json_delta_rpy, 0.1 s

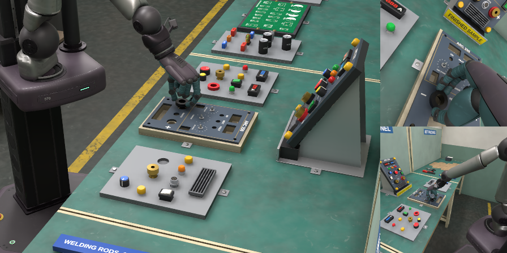R 472 237 49, -6 -4 -100, 86 50 -7, 30, tips 15 21 124, 24 65 126, 6 66 125, -10 42 59, -21 40 54. Base. Camera 1744 -600 870, -71 48 -51, 56 83 0

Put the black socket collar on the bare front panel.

{"arm": {"position": {"x": 0.4, "y": 0.3, "z": -1.2}, "rotation": {"roll": -0.7, "pitch": 2.4, "yaw": -0.1}, "grip": 0.15}}
